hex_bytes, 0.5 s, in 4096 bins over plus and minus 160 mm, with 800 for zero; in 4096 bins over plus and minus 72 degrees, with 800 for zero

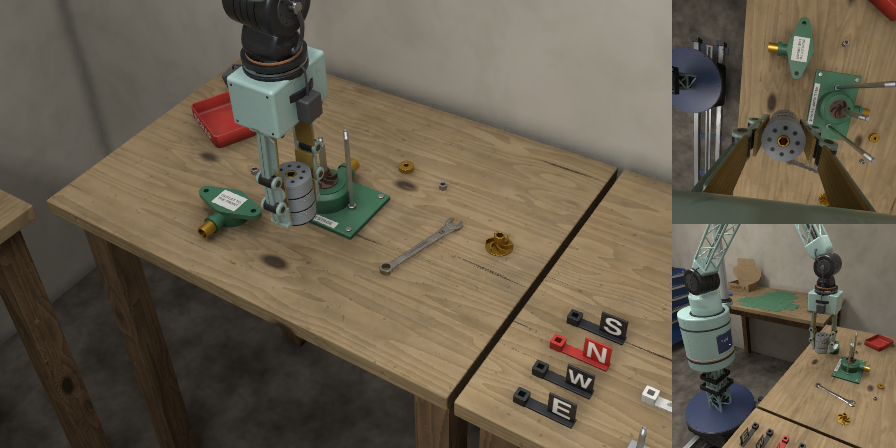R -132 880 1058, 0 100 1, 58 -1 82, 58. Camera 997, -5 66 75, 100 8 0

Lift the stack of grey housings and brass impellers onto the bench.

7AE6EEBC0800800800BC6
